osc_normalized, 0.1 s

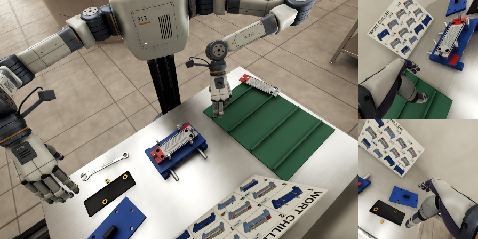R 625 -350 292, 0 0 -100, 93 37 0, 96, tips 15 -12 123, 21 106 124, 4 106 125, -13 107 122, -28 104 102. L 419 148 118, 0 0 -100, -99 17 0, 70, tips 15 -4 124, 23 -89 126, 6 -90 125, -10 -40 66, -22 -38 59. Base. Camera 875 -59 745, -57 6 -82, 25 96 -10

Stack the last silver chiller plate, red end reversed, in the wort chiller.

[0.000, 0.000, 0.000, 0.000, 0.000, 0.000, -1.00, 0.000, 0.000, 0.000, 0.000, 0.000, 0.000, 0.000, 0.000, 0.000, 0.000, 0.000, 0.000, 0.000, 0.000, 0.000, -0.070, 0.160, -0.025, 0.001, -0.009, -0.110, -0.46, 0.000, 0.000, 0.000, 0.000, 0.000, 0.000, 0.000, 0.000, 0.000, 0.000, 0.000, 0.000, 0.000, 0.000, 0.000, 0.000, 0.000, 0.000]
